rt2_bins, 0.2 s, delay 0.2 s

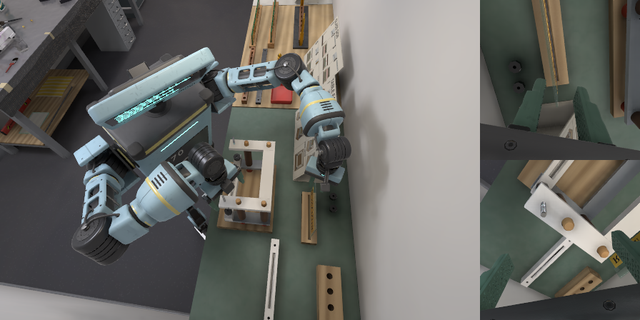R 395 -31 338, 11 9 -99, -1 100 9, 110. L 575 220 245, -1 -12 -99, -96 -27 4, 32. Base. Camera 703 -197 1084, -42 32 -85, 72 69 -9

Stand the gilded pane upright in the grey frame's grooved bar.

0 108 100 136 133 123 178 0 135 122 125 133 131 149 180 128 128 128
